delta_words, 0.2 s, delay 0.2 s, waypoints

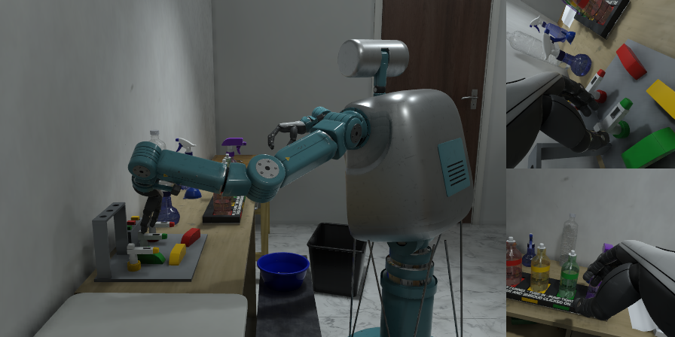R 92 275 1653, -41 77 -48, -91 -34 23, 32, tips 15 24 124, 21 70 125, 4 71 125. L -285 386 1111, -26 97 0, -3 0 -100, 36, tips 15 -21 124, 24 -72 125, 6 -72 125. Base. Camera 1225, 0 21 98, 100 2 0

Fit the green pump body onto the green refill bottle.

R tipaway 0t500500500i500500500m500500500 L left 6 down 24 tipaway 1 close 1t500500500i500499500m500500500 B500500500
